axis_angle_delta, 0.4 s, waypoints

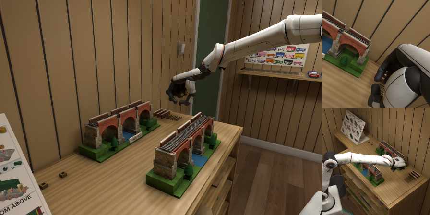R 745 28 125, 10 12 -99, 94 32 13, 0, tips 24 52 155, 26 82 157, 9 61 105, -14 57 94, -30 55 84. Base. Camera 72 667 417, 74 -59 -32, -62 -78 2

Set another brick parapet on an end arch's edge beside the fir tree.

position: 14.0 -4.9 -5.0; rotation: -0.47 -0.88 -0.06 5.2; gripper: 0.0; thumb: 0.0 0.1 0.0; index: -0.1 0.0 0.0; middle: 0.0 0.1 0.0; ring: 0.0 0.0 0.0; little: 0.0 0.0 0.0
base: 0.0 0.0 0.0
